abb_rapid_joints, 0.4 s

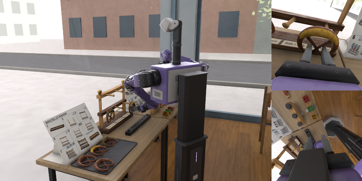R joints 80 61 118 118 40 142 -107, 432 -239 373, 0 0 -100, -95 -32 0, 35. L joints 78 -7 48 78 -12 124 97, 537 45 111, 81 50 -32, 53 -85 0, 33. Torso joints 825. Base. Camera -1174 1157 792, 81 -54 -24, -56 -83 -1
T_ROB_R: MoveAbsJ [80.4,60.6,118.2,117.7,40.1,141.5,-106.7], vmax, fine, tool0;
T_ROB_R: g_MoveTo 34.5;
T_ROB_L: MoveAbsJ [78.3,-7.1,47.6,77.9,-12.1,124.2,97.3], vmax, fine, tool0;
T_ROB_L: g_MoveTo 32.8;
Set_torso [824.7];
Set_base [0.0,0.0,0.0];

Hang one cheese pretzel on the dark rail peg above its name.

T_ROB_R: MoveAbsJ [80.2,60.6,118.3,117.7,40.2,141.4,-106.7], vmax, fine, tool0;
T_ROB_L: MoveAbsJ [74.8,-13.0,45.5,64.5,-13.5,122.1,95.3], vmax, fine, tool0;
T_ROB_L: g_MoveTo 30.0;
